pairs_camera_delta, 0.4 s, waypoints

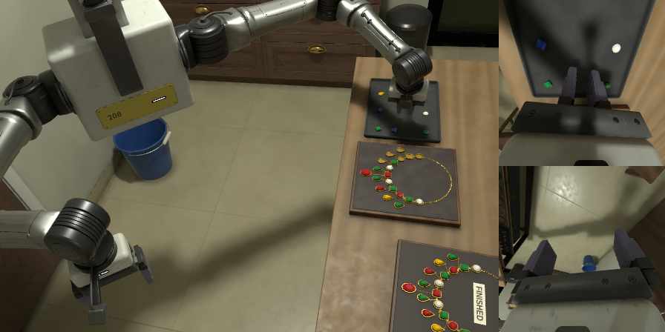R -232 210 784, 13 66 74, -91 37 -18, 94. L 447 -169 1261, 22 46 86, 92 19 -33, 20. Camera 1742, -13 -66 -74

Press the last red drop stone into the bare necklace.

R: position x=+0 y=+0 z=+0 | L: position x=+57 y=-106 z=+100 rotation rx=+0.9 ry=+4.3 rz=+4.8
